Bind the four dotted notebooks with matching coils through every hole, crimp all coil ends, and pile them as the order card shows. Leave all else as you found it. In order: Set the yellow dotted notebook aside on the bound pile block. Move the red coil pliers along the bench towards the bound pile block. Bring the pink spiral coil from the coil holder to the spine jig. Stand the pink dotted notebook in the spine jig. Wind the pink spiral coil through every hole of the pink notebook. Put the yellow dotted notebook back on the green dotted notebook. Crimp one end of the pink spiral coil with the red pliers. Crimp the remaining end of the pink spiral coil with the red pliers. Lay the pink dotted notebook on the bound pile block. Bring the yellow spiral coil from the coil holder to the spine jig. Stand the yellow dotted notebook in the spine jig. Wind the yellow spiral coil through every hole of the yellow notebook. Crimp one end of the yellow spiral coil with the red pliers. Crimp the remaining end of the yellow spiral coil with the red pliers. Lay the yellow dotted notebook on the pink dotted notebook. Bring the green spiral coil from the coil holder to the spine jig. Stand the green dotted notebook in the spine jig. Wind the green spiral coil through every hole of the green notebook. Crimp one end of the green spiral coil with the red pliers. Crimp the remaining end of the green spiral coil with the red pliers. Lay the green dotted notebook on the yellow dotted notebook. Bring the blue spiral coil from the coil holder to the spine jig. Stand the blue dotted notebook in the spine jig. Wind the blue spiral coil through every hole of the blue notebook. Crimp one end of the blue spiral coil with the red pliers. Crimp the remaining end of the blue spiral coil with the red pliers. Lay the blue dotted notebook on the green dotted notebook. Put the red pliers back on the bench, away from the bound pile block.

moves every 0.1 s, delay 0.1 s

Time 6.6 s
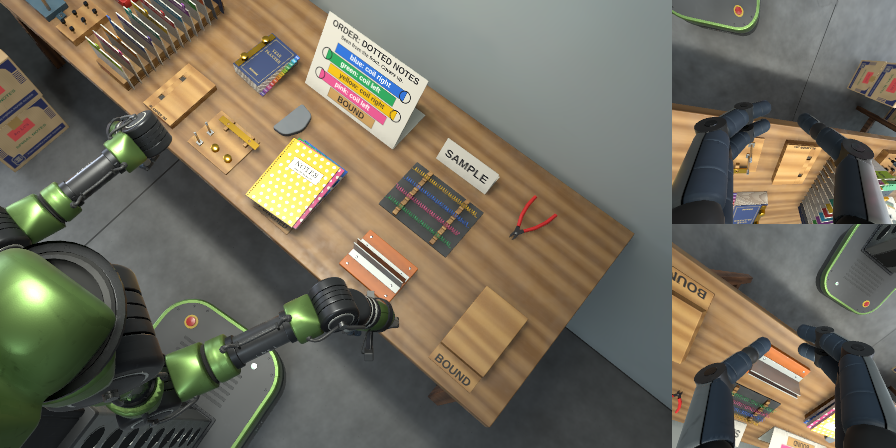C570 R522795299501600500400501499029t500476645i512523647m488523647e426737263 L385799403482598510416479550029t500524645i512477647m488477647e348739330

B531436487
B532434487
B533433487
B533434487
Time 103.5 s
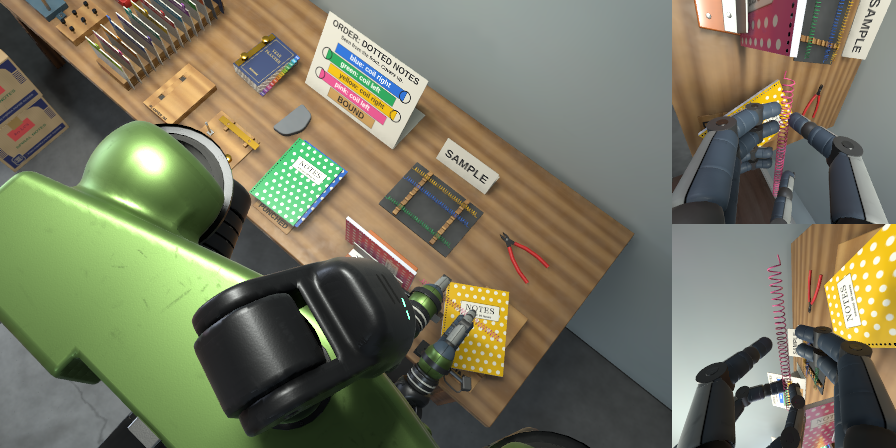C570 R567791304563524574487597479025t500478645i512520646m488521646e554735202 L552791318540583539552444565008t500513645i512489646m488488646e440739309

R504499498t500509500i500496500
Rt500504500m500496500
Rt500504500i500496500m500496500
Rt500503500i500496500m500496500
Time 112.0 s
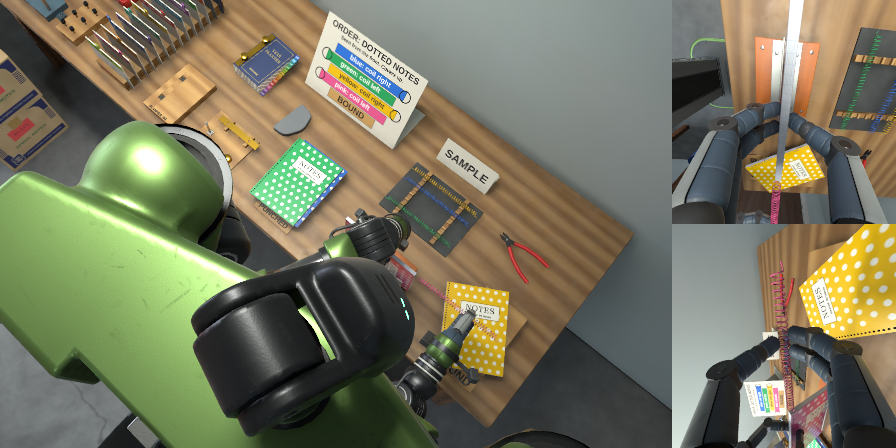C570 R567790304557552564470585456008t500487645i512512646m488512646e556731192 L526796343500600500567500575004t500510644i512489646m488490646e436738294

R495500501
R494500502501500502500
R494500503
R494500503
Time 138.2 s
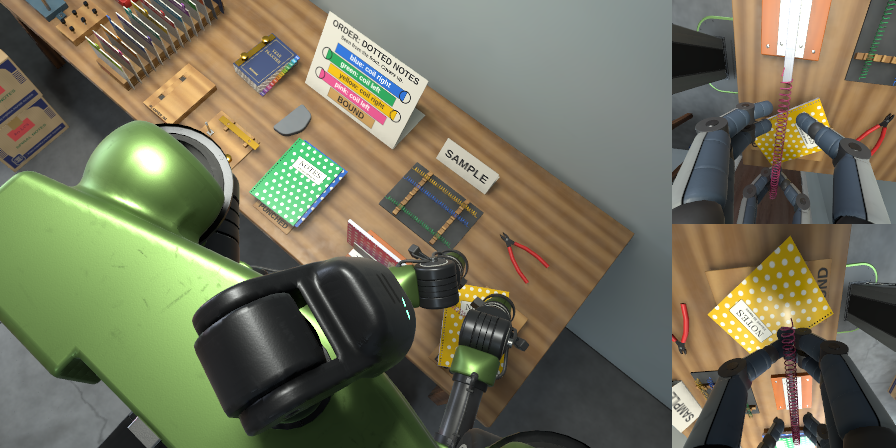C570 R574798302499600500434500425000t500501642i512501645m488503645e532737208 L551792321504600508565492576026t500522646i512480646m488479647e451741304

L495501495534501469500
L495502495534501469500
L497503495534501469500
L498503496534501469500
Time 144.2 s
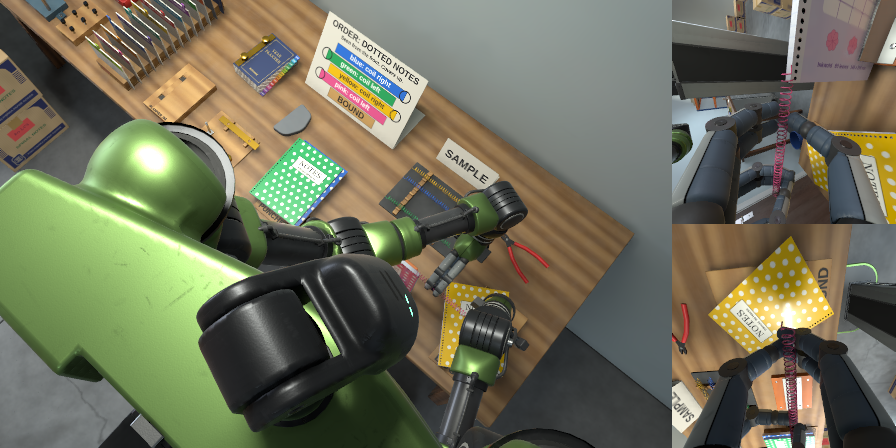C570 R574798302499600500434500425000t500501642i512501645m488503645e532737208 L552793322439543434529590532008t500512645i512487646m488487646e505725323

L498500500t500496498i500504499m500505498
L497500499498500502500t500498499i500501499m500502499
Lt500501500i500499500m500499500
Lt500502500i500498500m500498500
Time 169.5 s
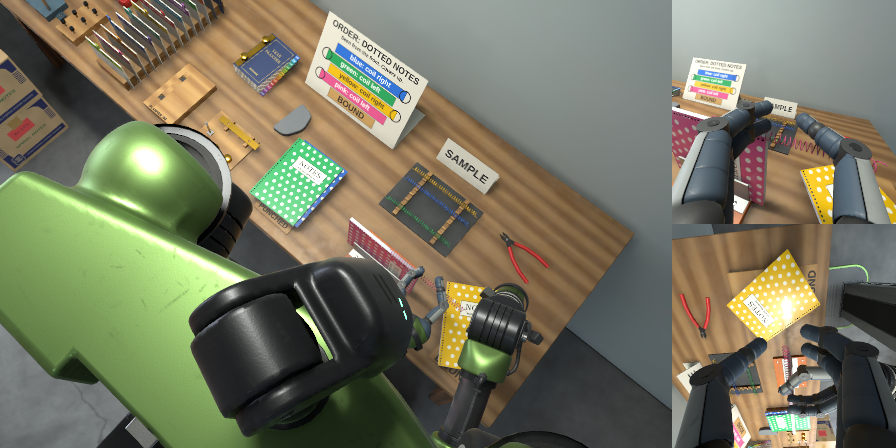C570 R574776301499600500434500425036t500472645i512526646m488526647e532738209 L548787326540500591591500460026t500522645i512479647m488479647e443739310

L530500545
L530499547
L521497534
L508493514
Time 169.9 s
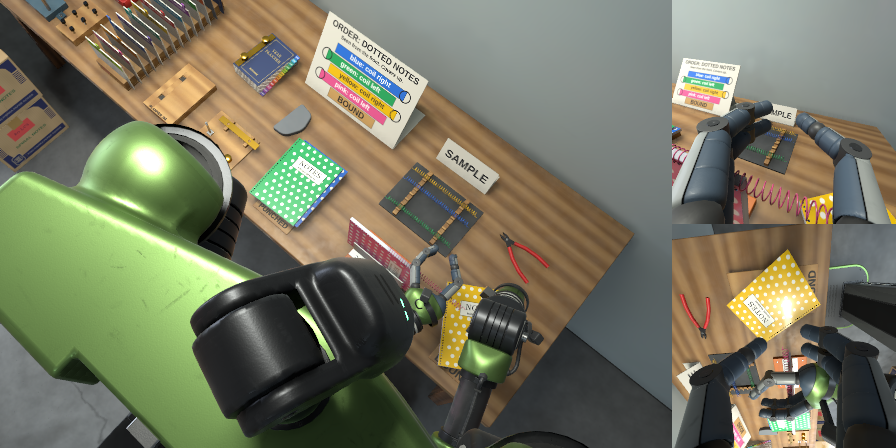C570 R574776301499600500434500425036t500472645i512526646m488526647e532738209 L557787340540500592592501460026t500522645i512479647m488479647e447740305

L491493487
L477495466
L468499453
L467501451
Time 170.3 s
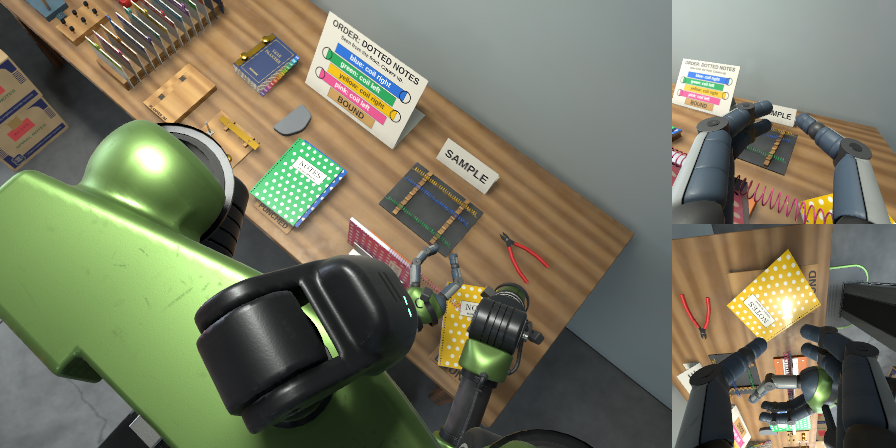C570 R574776302499600500434500425036t500472645i512526646m488526647e532738209 L553785333540501591591500460026t500522645i512479647m488479647e443740307

L476502465
hold
hold
L499500499
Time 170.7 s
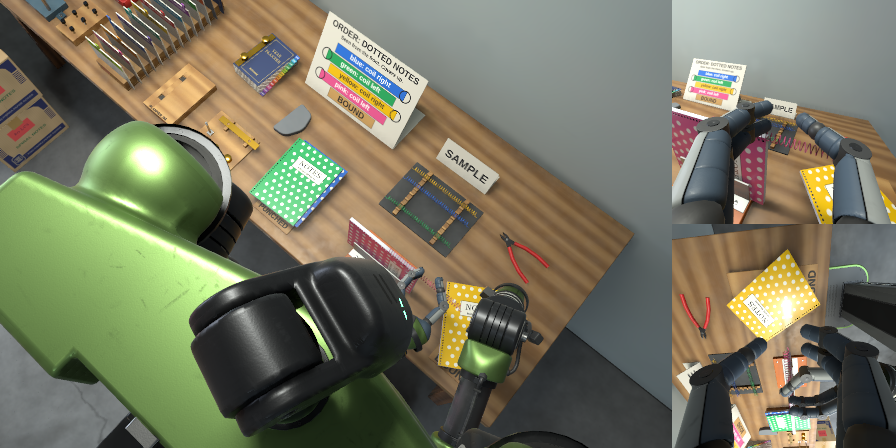C570 R574776301499600500434500425036t500472645i512526646m488526647e532738209 L547786324540500592592500460026t500522645i512479647m488479647e442739311

hold
hold
hold
hold
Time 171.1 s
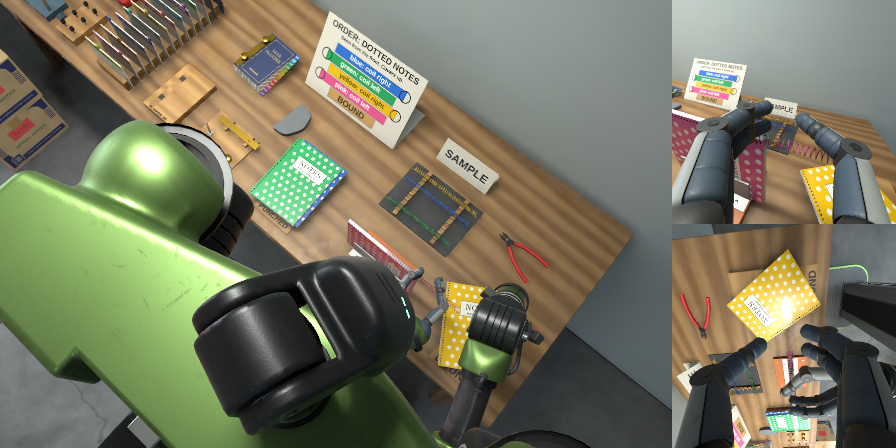C570 R574776301499600500434500425036t500472645i512526646m488526647e532738209 L547786324540500592592500460026t500522645i512479647m488479647e442739311

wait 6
L500503501
L502505505
L512505519500500499500
L522502534
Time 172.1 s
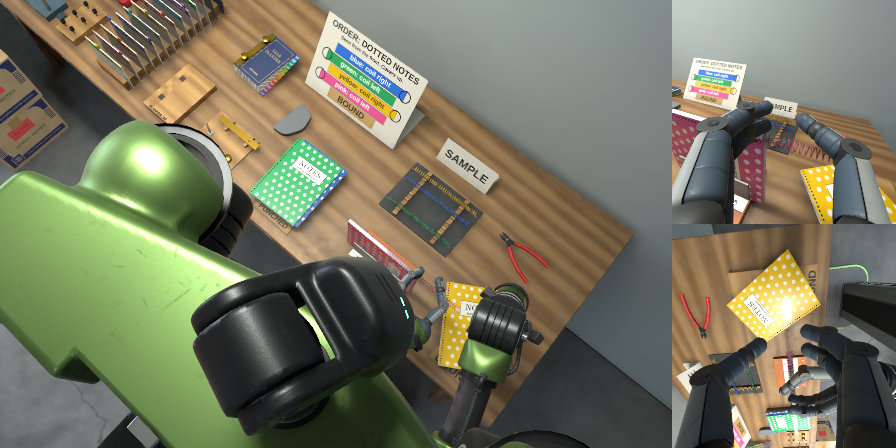C570 R574776301499600500434500425036t500472645i512526646m488526647e532738209 L548787326540500592592500460026t500522645i512479647m488479647e443739310

L529500545
L529499547
L521496534
L509493514
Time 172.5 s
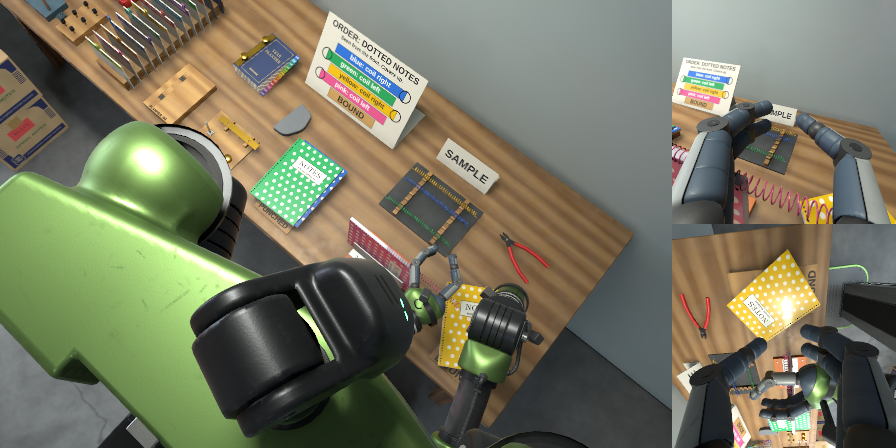C570 R574776301499600500434500425036t500472645i512526646m488526647e532738209 L557787340540500592592500460026t500522645i512479647m488479647e447740305

L491493487
L477495466
L468499453
L467502452
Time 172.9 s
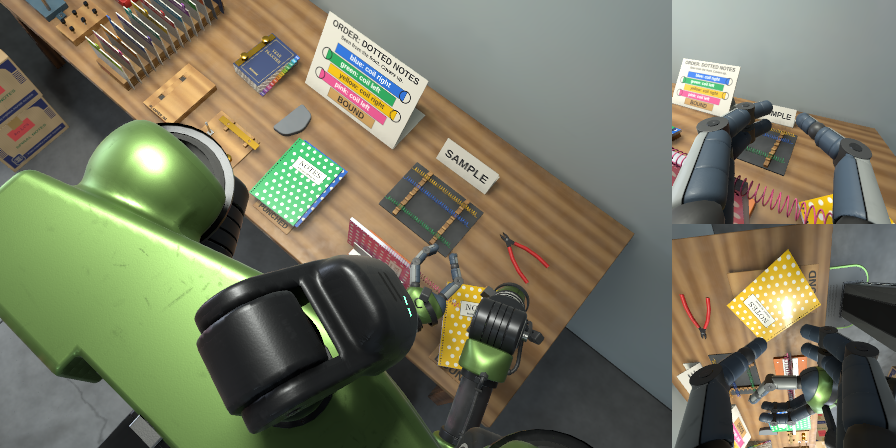C570 R574776302499600500434500425036t500472645i512526646m488526647e532738209 L553785333540500591591499460026t500522645i512479647m488479647e443740307

L477506467
L491507487
L509506513
L522502532
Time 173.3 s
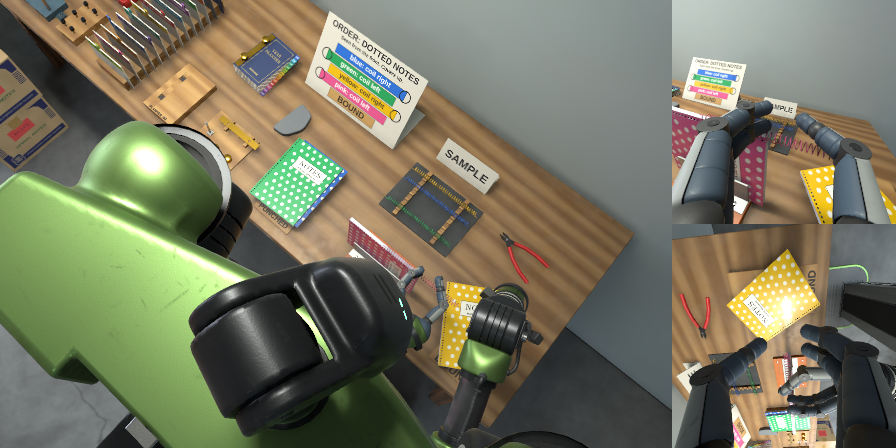C570 R574776301499600500434500425036t500472645i512526646m488526647e532738209 L548787326540500591591500460026t500522645i512479647m488479647e443739310

L529500545
L529499547
L520496534
L509493514
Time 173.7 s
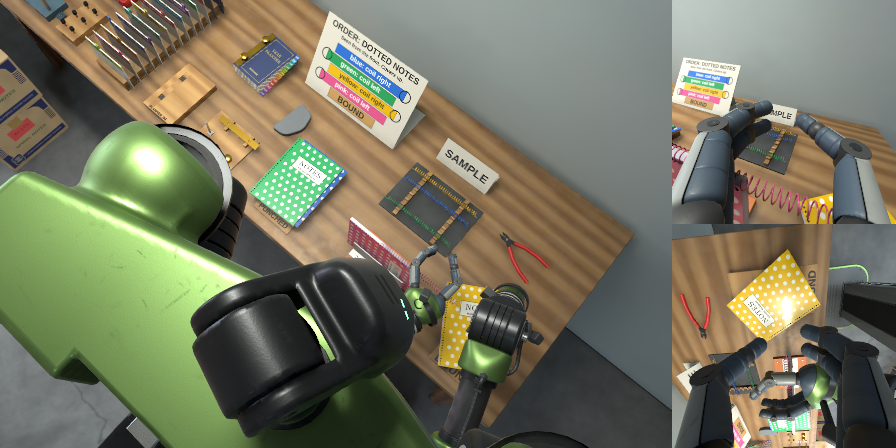C570 R574776301499600500434500425036t500472645i512526646m488526647e532738209 L557787340540500592592500460026t500522645i512479647m488479647e447740305

L491493487
L477495466
L468499453
L468502452
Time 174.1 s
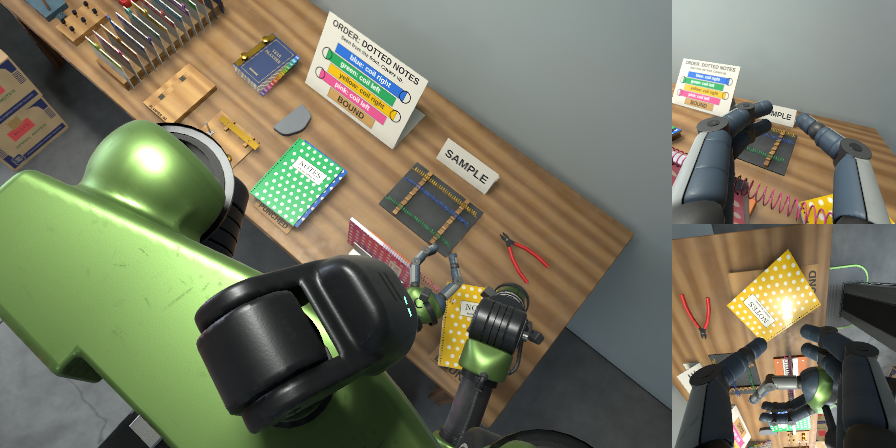C570 R574776302499600500434500425036t500472645i512526646m488526647e532738209 L552785333540500591591499460026t500522645i512479647m488479647e443740307

L477506467
L491507487
L508506513
L522502532
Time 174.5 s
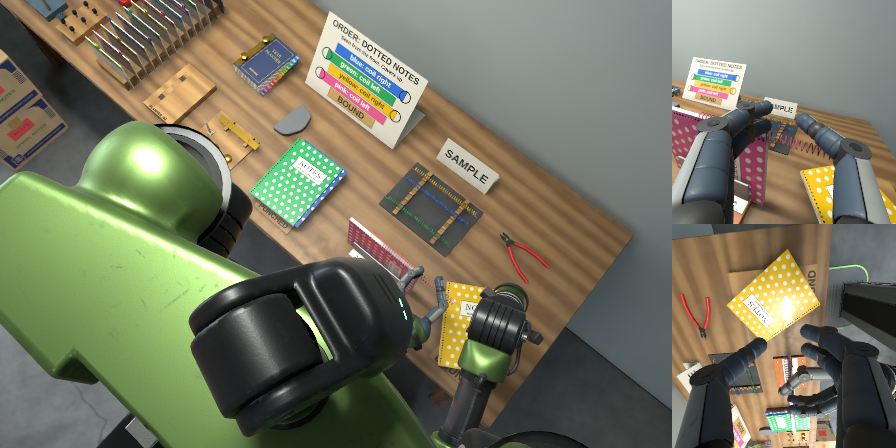C570 R574776301499600500434500425036t500472645i512526646m488526647e532738209 L548787326540500591591500460026t500522645i512479647m488479647e443739310

L530500545
L530499547
L521496534
L508493514
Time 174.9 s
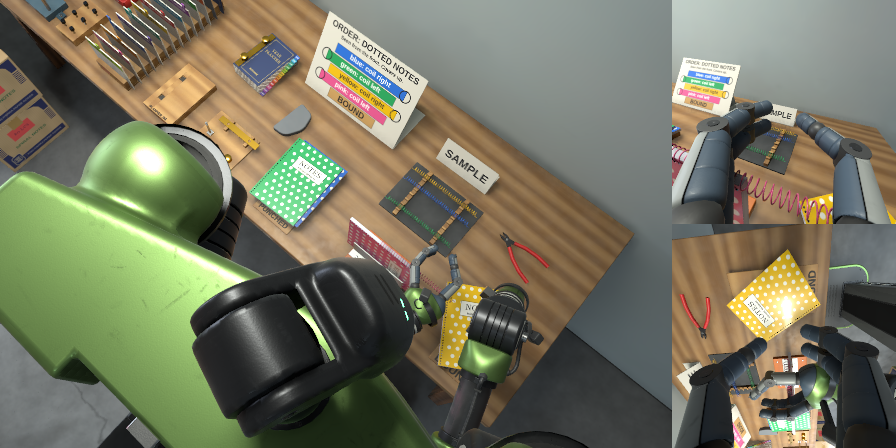C570 R574776301499600500434500425036t500472645i512526646m488526647e532738209 L557787340540500592592500460026t500522645i512479647m488479647e447740305

L491493487
L477495466
L468499453
L468502452
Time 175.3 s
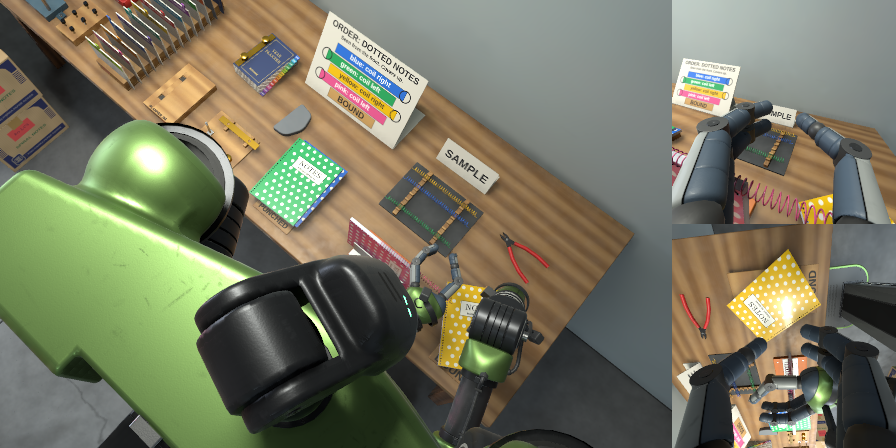C570 R574776302499600500434500425036t500472645i512526646m488526647e532738209 L552785333540500591591499460026t500522645i512479647m488479647e443740307

L477506467
L491507487
L508506513
L522502532
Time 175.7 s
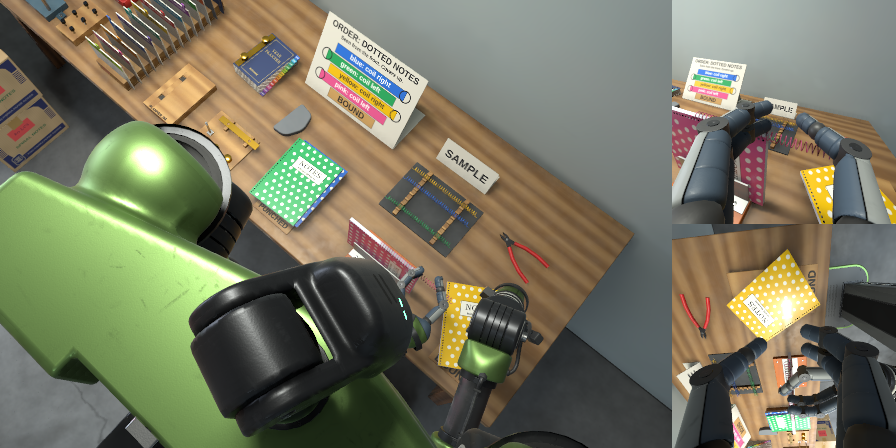C570 R574776301499600500434500425036t500472645i512526646m488526647e532738209 L548787326540500591591500460026t500522645i512479647m488479647e443739310

L530500545
L530499547
L521496534
L508493514
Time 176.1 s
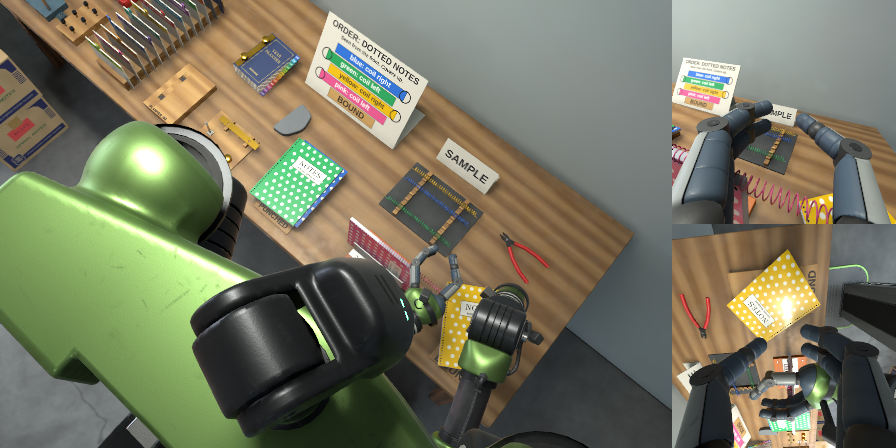C570 R574776301499600500434500425036t500472645i512526646m488526647e532738209 L557787340540500592592500460026t500522645i512479647m488479647e447740305

L491493487
L477495466
L468499453
L467501452
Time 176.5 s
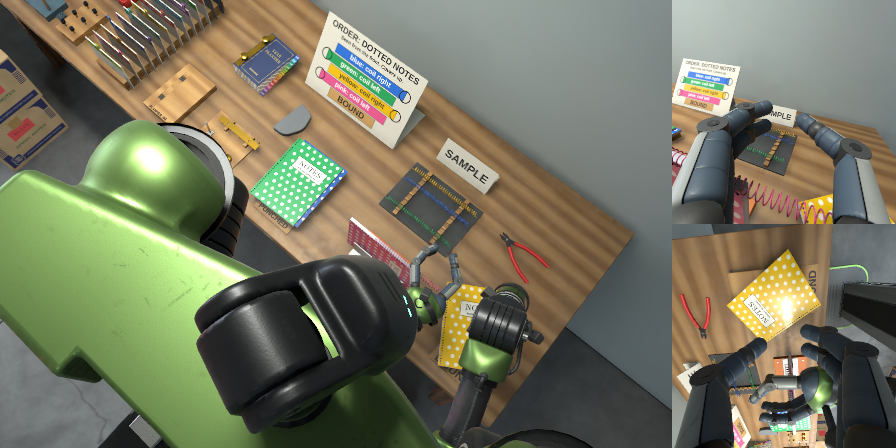C570 R574776302499600500434500425036t500472645i512526646m488526647e532738209 L552785333540500591591499460026t500522645i512479647m488479647e443740307

L476502465
hold
L496501494
hold
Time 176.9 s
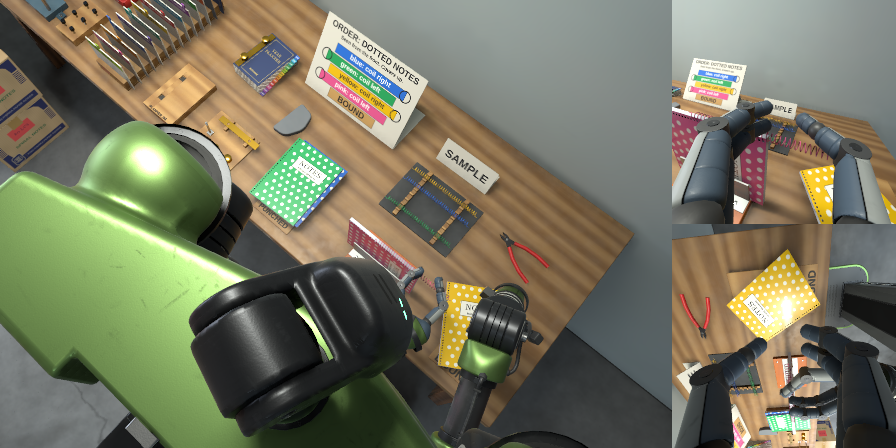C570 R574776301499600500434500425036t500472645i512526646m488526647e532738209 L547785324540500591591500460026t500522645i512479647m488479647e442739311

hold
hold
hold
hold
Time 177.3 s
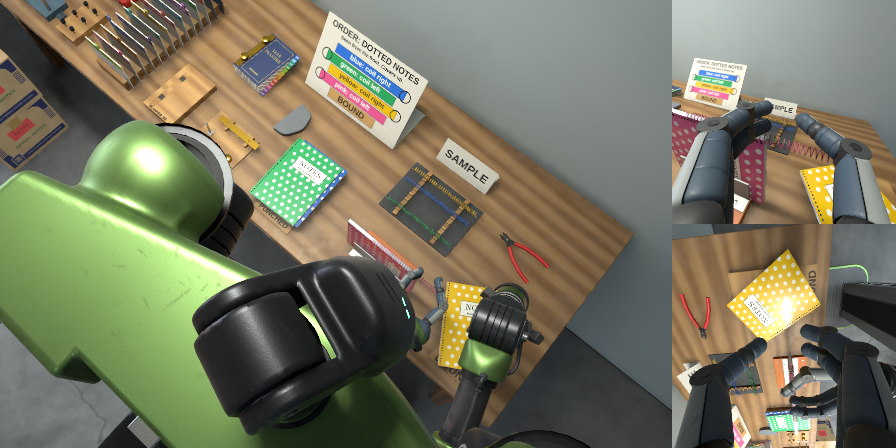C570 R574776301499600500434500425036t500472645i512526646m488526647e532738209 L547786324540500592592500460026t500522645i512479647m488479647e442739311

hold
hold
hold
hold
hold
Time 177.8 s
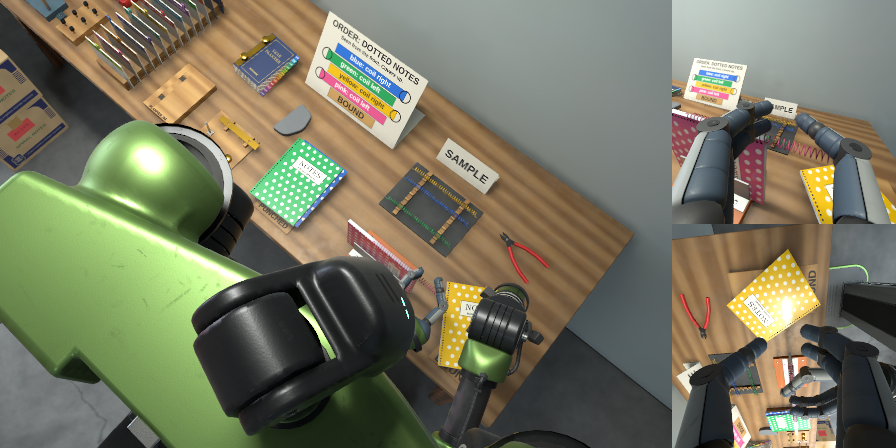C570 R574776301499600500434500425036t500472645i512526646m488526647e532738209 L547786324540500592592500460026t500522645i512479647m488479647e442739311

hold
L500503501
L503505505501500501500
L512505519
L522502534
L529500545
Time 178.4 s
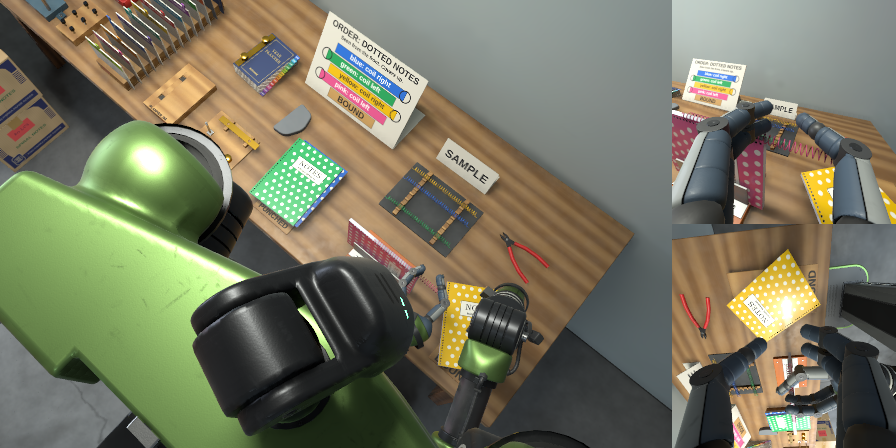C570 R574776301499600500434500425036t500472645i512526646m488526647e532738209 L550787329540499592592501460026t500522645i512479647m488479647e443740308

L530499547
L521496534
L509493514
L491493487
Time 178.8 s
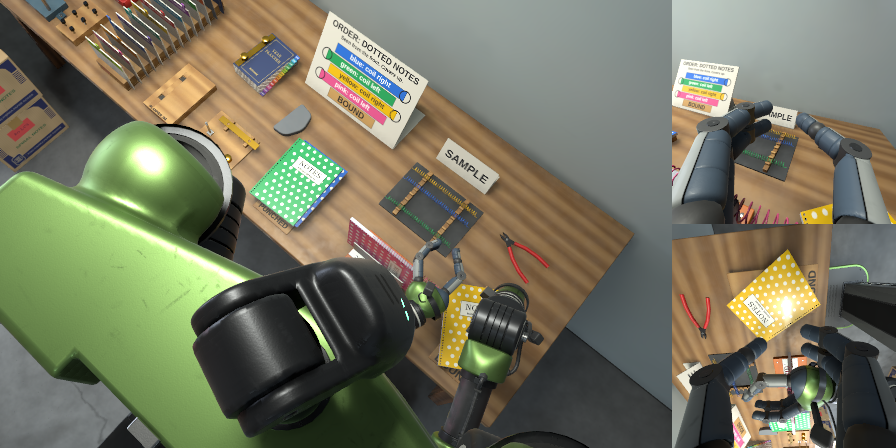C570 R574776301499600500434500425036t500472645i512526646m488526647e532738209 L558786341540500592592501460026t500522645i512479647m488479647e447740305

L477495465
L468499452
L467501452
L477505467
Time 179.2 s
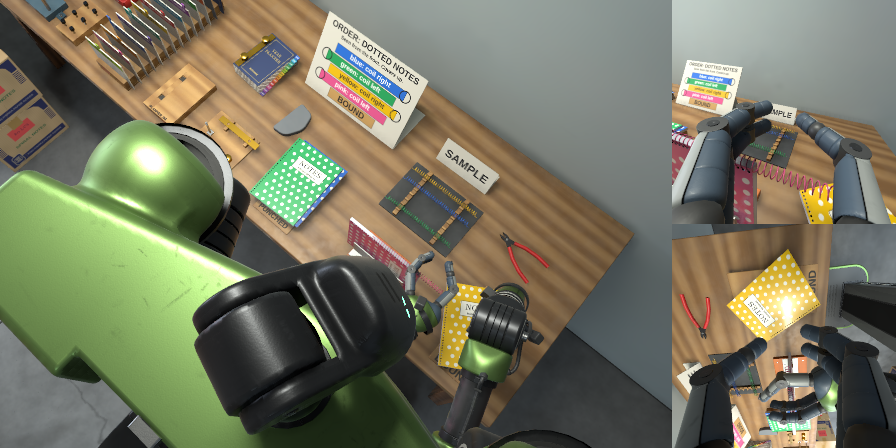C570 R574776301499600500434500425036t500472645i512526646m488526647e532738209 L550785328540500591591501460026t500522645i512479647m488479647e442739309

L491507487
L509506513
L522503533
L529500545
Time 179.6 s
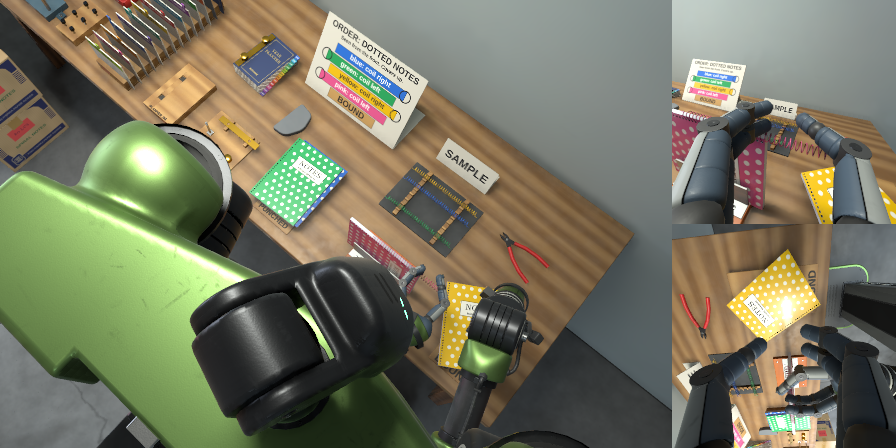C570 R574776301499600500434500425036t500472645i512526646m488526647e532738209 L550787329540499592592501460026t500522645i512479647m488479647e443740308

L530499547
L520496533
L509493514
L491493487
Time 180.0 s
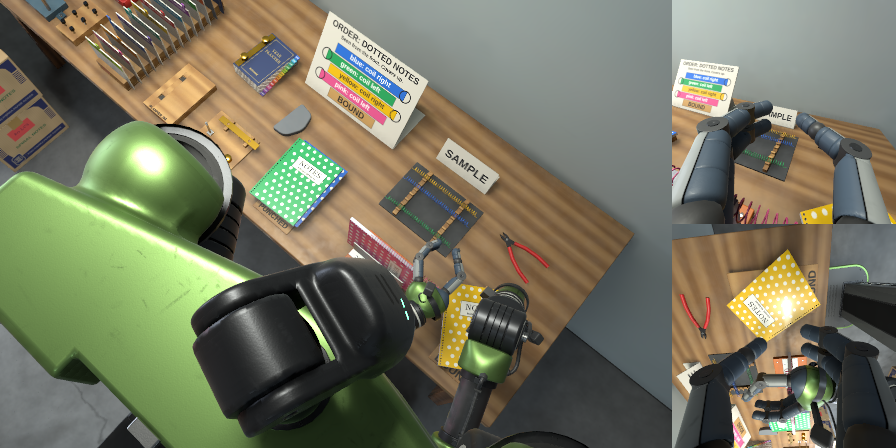C570 R574776301499600500434500425036t500472645i512526646m488526647e532738209 L558786341540500592592501460026t500522645i512479647m488479647e447740305

L477495466
L468499453
L467501452
L477505467
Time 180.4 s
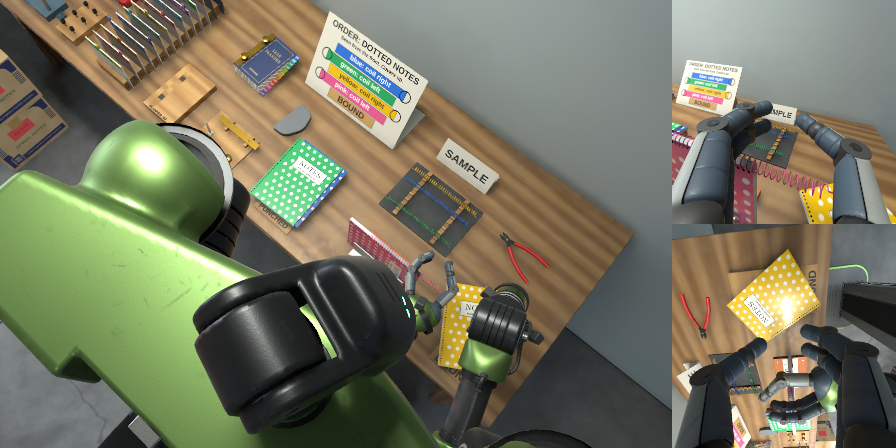C570 R574776301499600500434500425036t500472645i512526646m488526647e532738209 L550785329540500591591501460026t500522645i512479647m488479647e442739309

L491507487
L509506513
L522503533
L529500545
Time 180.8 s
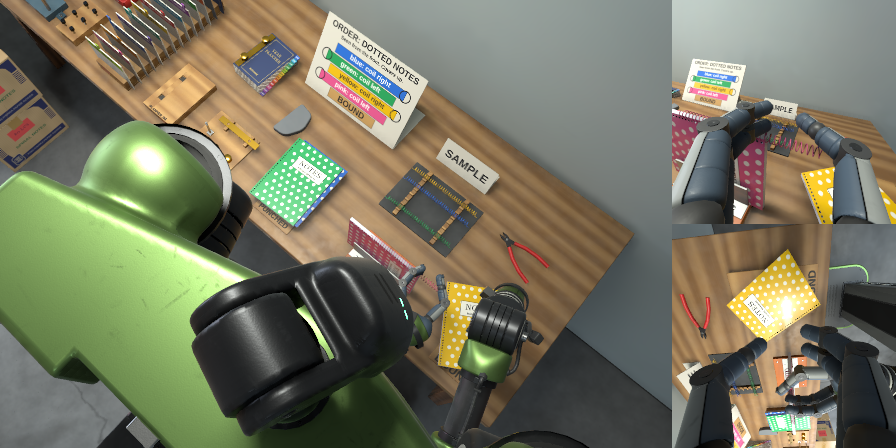C570 R574776301499600500434500425036t500472645i512526646m488526647e532738209 L550787329540499592592501460026t500522645i512479647m488479647e443740308

L530499547
L520496533
L508493514
L491493487
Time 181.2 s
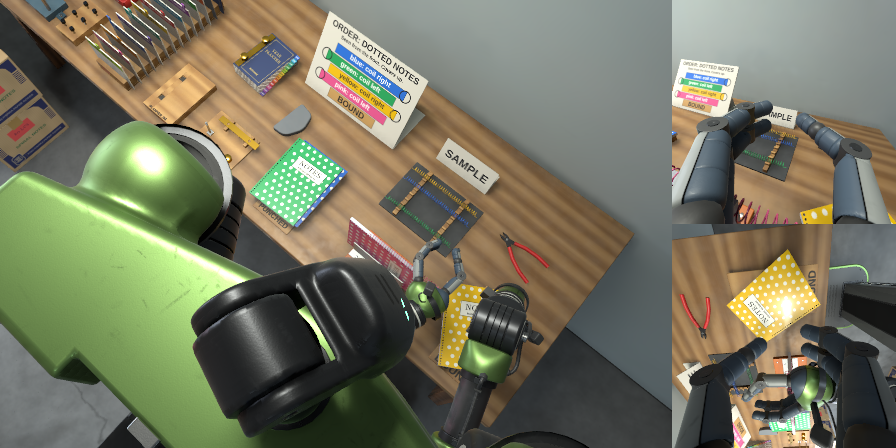C570 R574776301499600500434500425036t500472645i512526646m488526647e532738209 L558786341540500592592501460026t500522645i512479647m488479647e447740305

L477495466
L468499452
L468501452
L477505467
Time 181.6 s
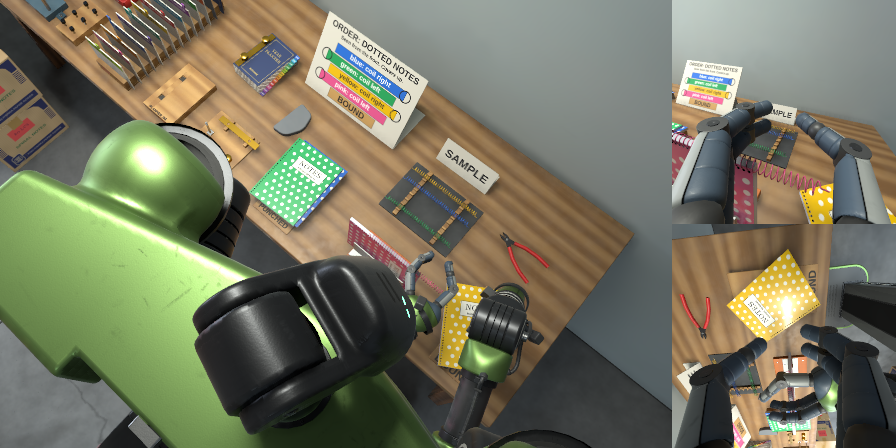C570 R574776301499600500434500425036t500472645i512526646m488526647e532738209 L550785328540500591591501460026t500522645i512479647m488479647e442739309

L491507487
L508506513
L522503533
L530500545
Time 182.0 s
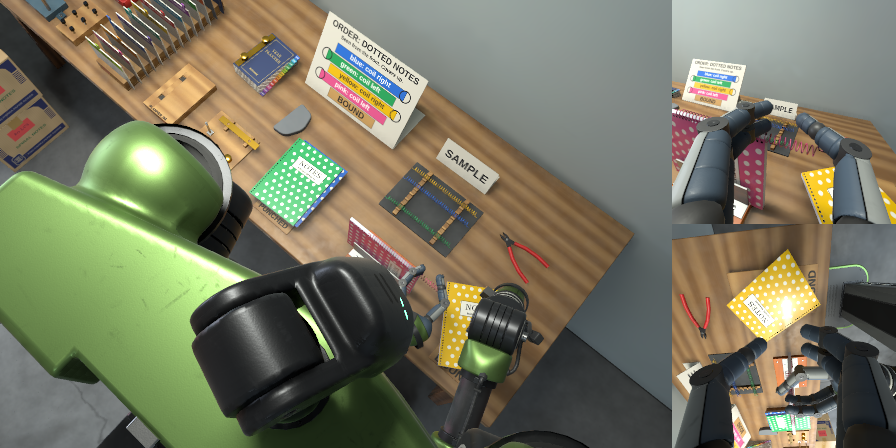C570 R574776301499600500434500425036t500472645i512526646m488526647e532738209 L550787329540499592592501460026t500522645i512479647m488479647e443740308

L530499547
L520496533
L508493514
L491493487
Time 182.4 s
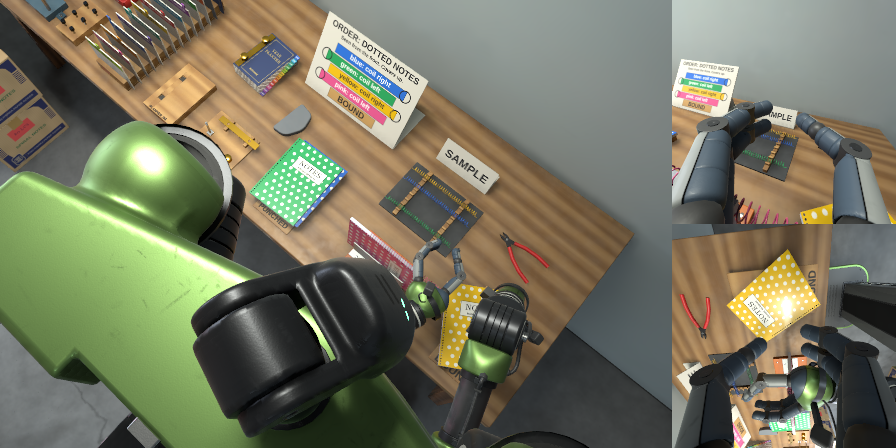C570 R574776301499600500434500425036t500472645i512526646m488526647e532738209 L558786341540500592592501460026t500522645i512479647m488479647e447740305

L477495466
L468499453
L467501451
L476502465
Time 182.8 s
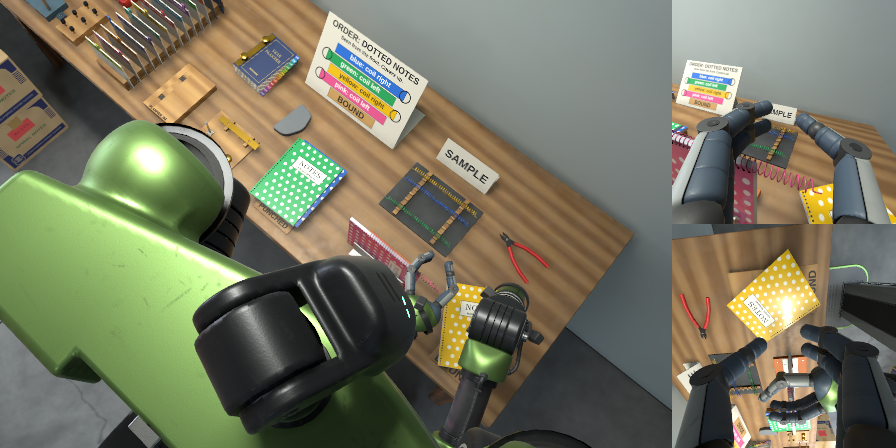C570 R574776301499600500434500425036t500472645i512526646m488526647e532738209 L549785329540500591591501460026t500522645i512479647m488479647e442739309

hold
hold
L499500499
hold
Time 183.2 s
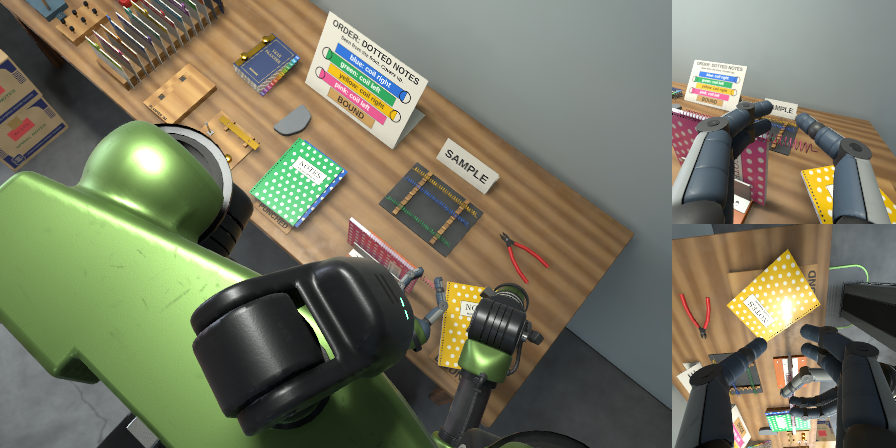C570 R574776302499600500434500425036t500472645i512526646m488526647e532738209 L547785324540500592592501460026t500522645i512479647m488479647e442739311

hold
hold
hold
hold
hold
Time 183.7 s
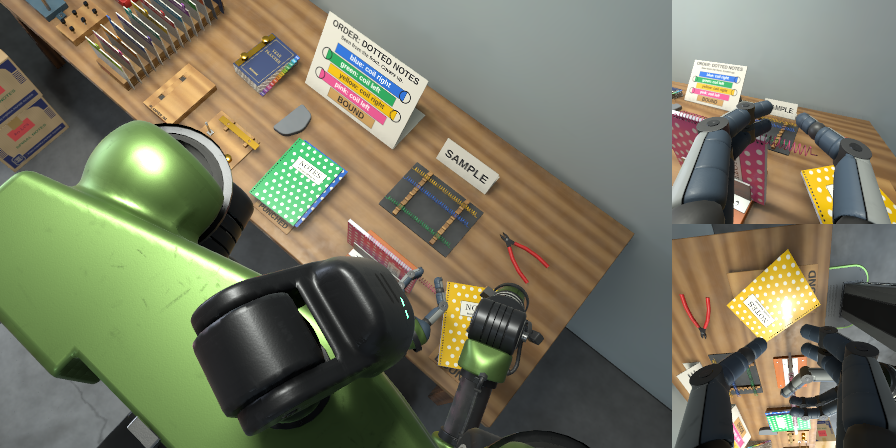C570 R574776301499600500434500425036t500472645i512526646m488526647e532738209 L546785324540500592592501460026t500522645i512479647m488479647e442739311

hold
hold
hold
L500504501499500499500
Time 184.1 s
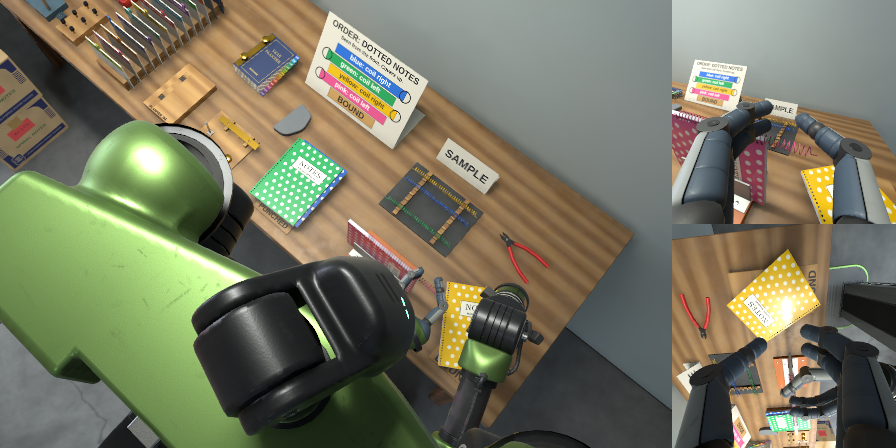C570 R574776301499600500434500425036t500472645i512526646m488526647e532738209 L547785324540500592592501460026t500522645i512479647m488479647e442739311

L503507505
L512507519
L522503534
L529501545
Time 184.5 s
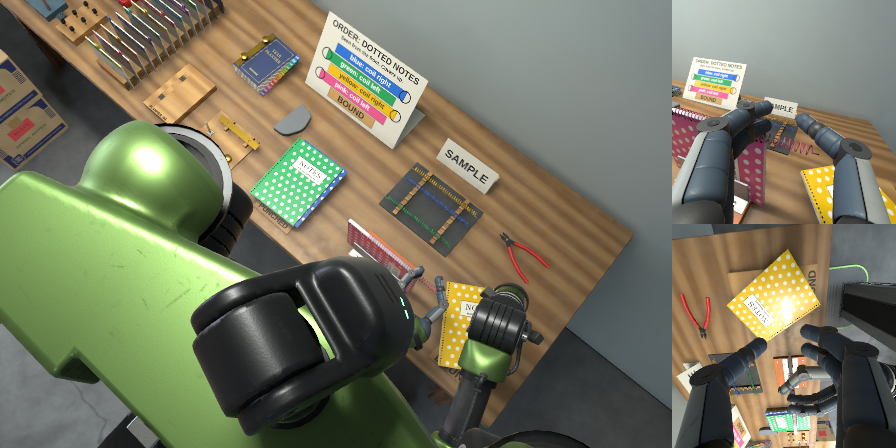C570 R574776301499600500434500425036t500472645i512526646m488526647e532738209 L549787327540500592592500460026t500522645i512479647m488479647e444740308

L530500547
L521497535
L509493516
L491493488
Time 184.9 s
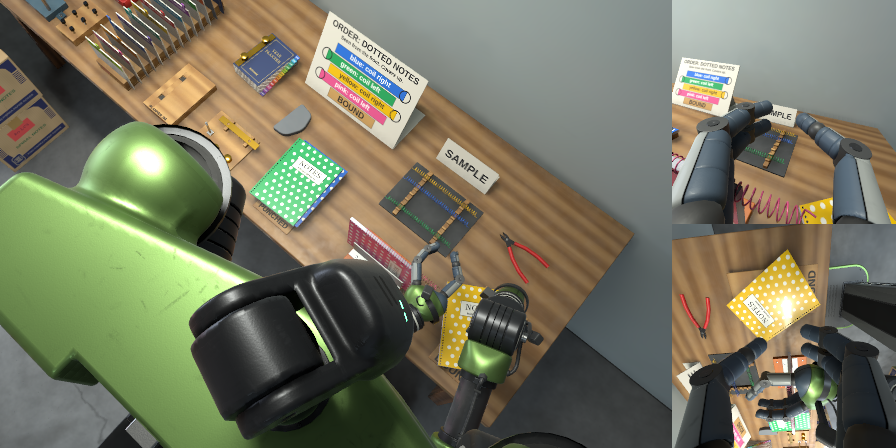C570 R574776301499600500434500425036t500472645i512526646m488526647e532738209 L557787341540501592592500460026t500522645i512479647m488479647e447740305

L477494466
L468498453
L468501452
L477506467
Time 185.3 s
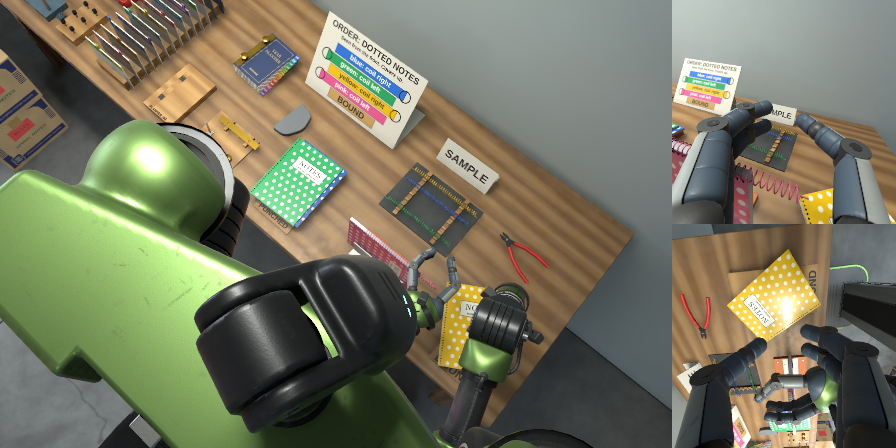C570 R574776302499600500434500425036t500472645i512526646m488526647e532738209 L551785331540500591591500460026t500522645i512479647m488479647e442739309

L491509487
L509507513
L522503533
L530501545
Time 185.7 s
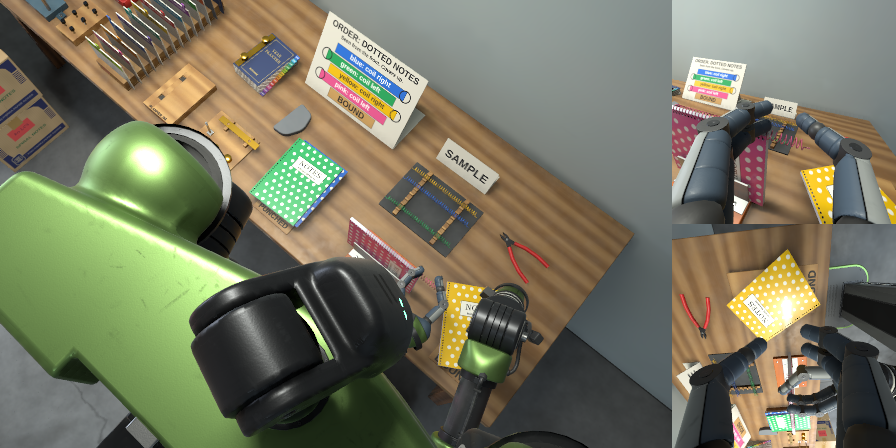C570 R574776301499600500434500425036t500472645i512526646m488526647e532738209 L549787327540500592592500460026t500522645i512479647m488479647e444740308

L530500547
L521497535
L509493516
L492493489
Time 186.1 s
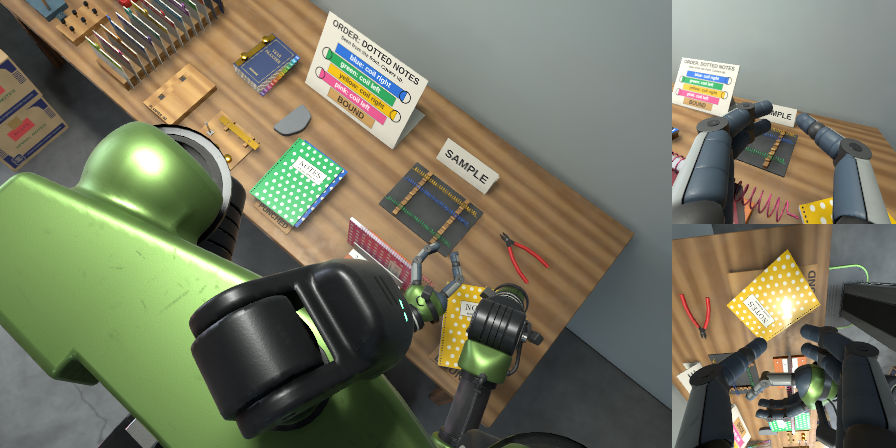C570 R574776301499600500434500425036t500472645i512526646m488526647e532738209 L557787341540501592592500460026t500522645i512479647m488479647e447740305

L478494467
L468499453
L467501452
L477506467
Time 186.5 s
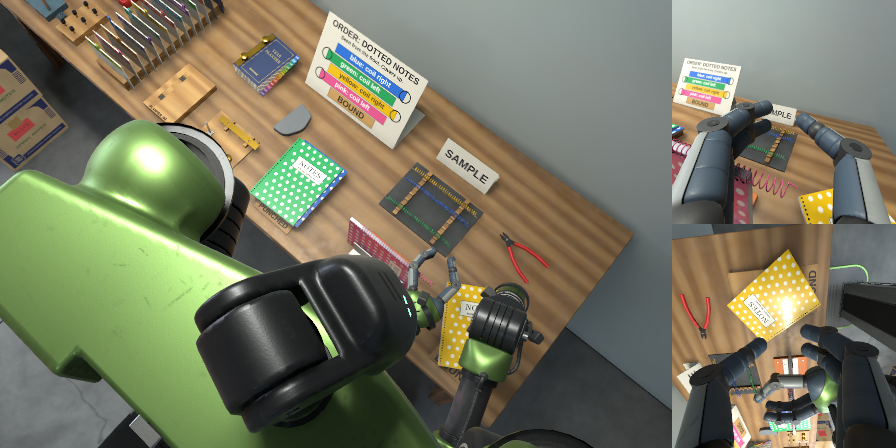C570 R574776302499600500434500425036t500472645i512526646m488526647e532738209 L551785331540500591591500460026t500522645i512479647m488479647e442739309

L491508487
L509507513
L522503533
L530501545
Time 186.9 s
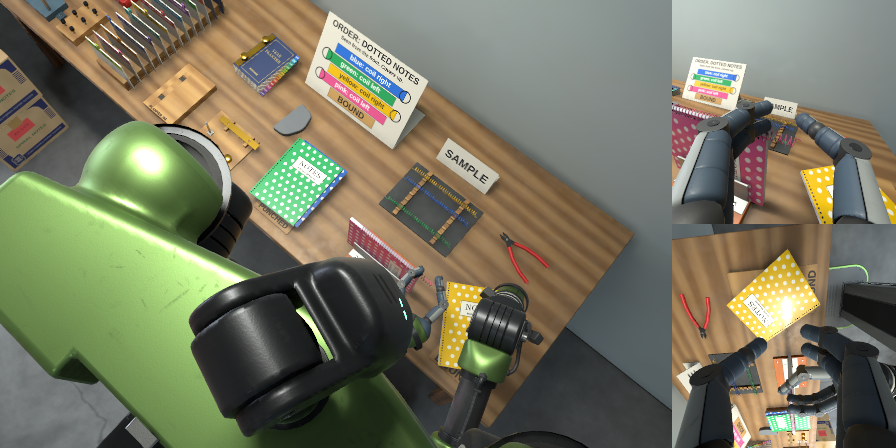C570 R574776301499600500434500425036t500472645i512526646m488526647e532738209 L549787327540500592592500460026t500522645i512479647m488479647e444740308

L530500547
L521497534
L509493516
L491493489
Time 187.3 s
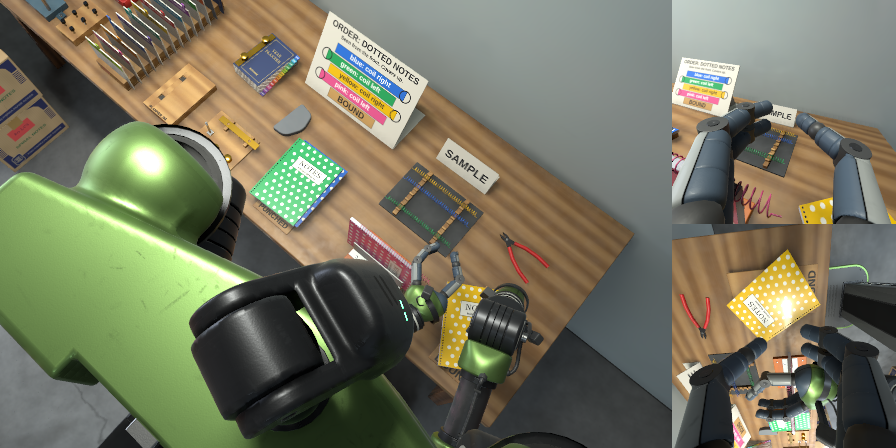C570 R574776301499600500434500425036t500472645i512526646m488526647e532738209 L557787340540501592592500460026t500522645i512479647m488479647e447740305

L477494467
L468499453
L468501452
L477506467
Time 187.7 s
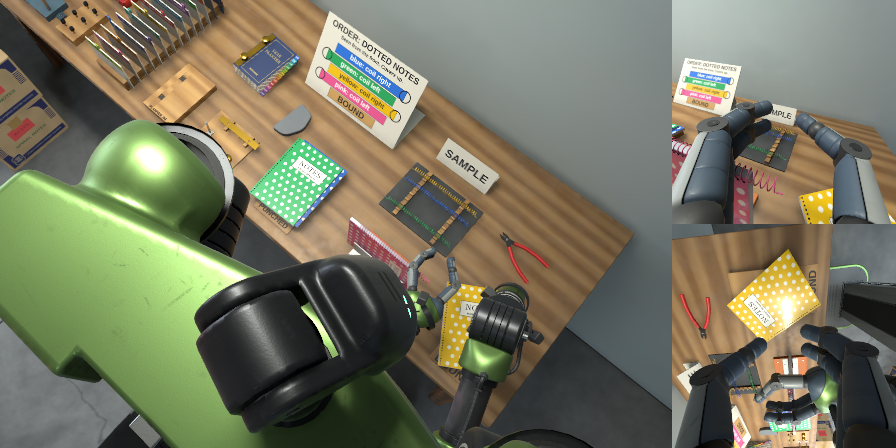C570 R574776302499600500434500425036t500472645i512526646m488526647e532738209 L551785331540500591591500460026t500522645i512479647m488479647e442739309

L491508487
L509507513
L522503533
L530501545
